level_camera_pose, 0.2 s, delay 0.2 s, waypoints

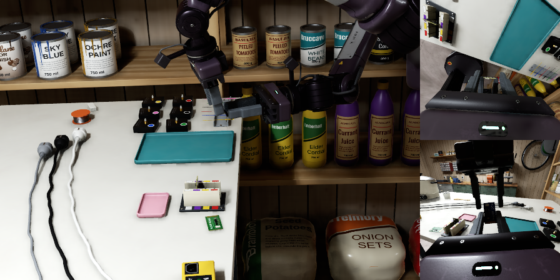R 12 569 1398, -97 2 -26, -26 -9 96, 27. L -22 549 1387, 17 98 14, -26 -10 96, 44. Camera 704, -3 42 91, 100 6 0
R503642600403502474474491596027 L494637597517598514474490596044

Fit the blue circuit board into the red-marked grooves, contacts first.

R503642600404503473473491596000 L494637597516598514474490596004
